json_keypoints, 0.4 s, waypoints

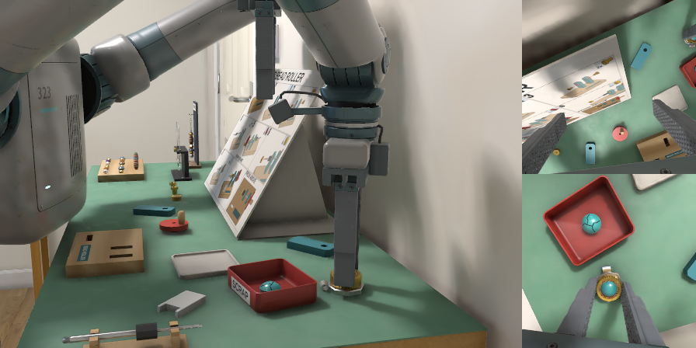R 542 -163 27, 0 0 -100, 20 98 0, 37. L 433 87 235, 0 0 -100, 0 -100 0, 128. Camera 468 -824 275, -5 98 -19, 100 5 0
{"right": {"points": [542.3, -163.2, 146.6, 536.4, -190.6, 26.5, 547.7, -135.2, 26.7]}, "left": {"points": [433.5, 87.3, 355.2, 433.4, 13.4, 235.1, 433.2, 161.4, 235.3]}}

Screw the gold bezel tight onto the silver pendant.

{"right": {"points": [542.4, -162.4, 145.6, 533.7, -168.5, 25.7, 550.4, -157.4, 25.6]}, "left": {"points": [434.0, 87.3, 354.9, 434.0, 13.4, 234.8, 433.8, 161.4, 235.0]}}
